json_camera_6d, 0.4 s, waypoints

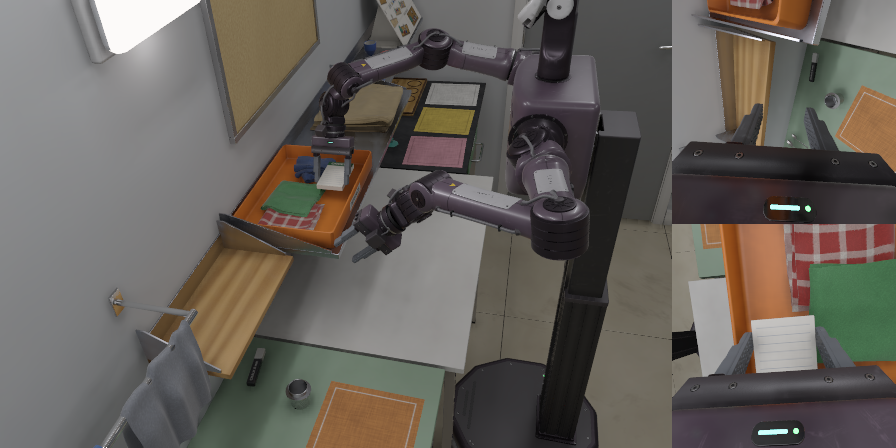R -12 -126 1672, -3 96 27, -96 -11 27, 74. L 29 60 1400, -69 49 52, 70 63 33, 50. Base. Camera 1324, -8 -80 -59
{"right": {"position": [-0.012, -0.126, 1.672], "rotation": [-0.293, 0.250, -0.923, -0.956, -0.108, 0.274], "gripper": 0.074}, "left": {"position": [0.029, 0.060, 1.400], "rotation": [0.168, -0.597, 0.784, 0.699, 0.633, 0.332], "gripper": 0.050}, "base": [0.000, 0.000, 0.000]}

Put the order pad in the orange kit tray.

{"right": {"position": [-0.005, -0.107, 1.685], "rotation": [-0.304, 0.246, -0.920, -0.952, -0.118, 0.283], "gripper": 0.069}, "left": {"position": [0.029, 0.060, 1.400], "rotation": [0.177, -0.602, 0.779, 0.703, 0.631, 0.328], "gripper": 0.050}, "base": [0.000, 0.000, 0.000]}
